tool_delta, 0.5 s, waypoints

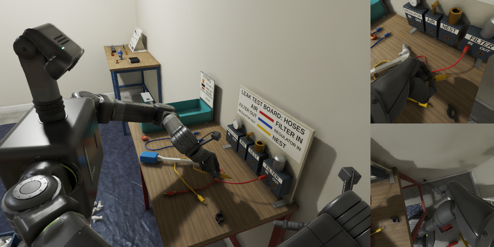R 260 496 317, -41 72 56, 79 59 -18, 96, tips 15 -12 123, 21 106 124, 4 106 125, -13 107 122, -28 104 102. L 120 603 624, 41 82 -39, -32 -27 -91, 0, tips 19 -45 106, 18 -61 107, 7 -45 63, -10 -43 56, -22 -42 51. Base. Camera 1549, 0 51 86, 100 0 0

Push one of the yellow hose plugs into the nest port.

R500500500t500500500 L533456516496509426501t502483487i504518489m500500500r500500500l501501501 B500500500
